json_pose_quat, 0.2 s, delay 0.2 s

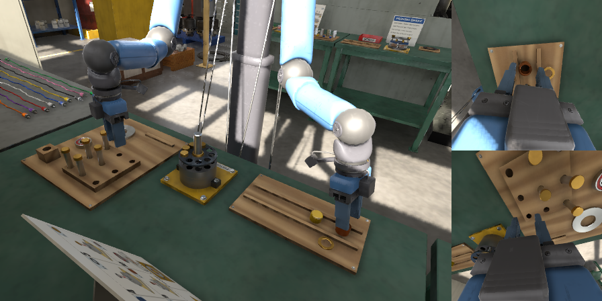R 566 -45 110, 1 0 -100, -21 -98 0, 34. L 412 564 50, 6 25 -97, 97 -25 0, 44. Base. Camera 956 550 516, -71 -43 -55, -55 83 5
{"right": {"position": [0.566, -0.045, 0.110], "rotation": [0.002, -0.995, 0.104, -0.004], "gripper": 0.034}, "left": {"position": [0.412, 0.564, 0.050], "rotation": [0.078, -0.784, -0.607, -0.101], "gripper": 0.044}, "base": [0.000, 0.000, 0.000]}

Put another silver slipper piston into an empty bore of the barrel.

{"right": {"position": [0.587, -0.092, 0.104], "rotation": [0.001, -0.992, 0.129, -0.001]}, "left": {"rotation": [0.079, -0.784, -0.607, -0.100], "gripper": 0.045}}
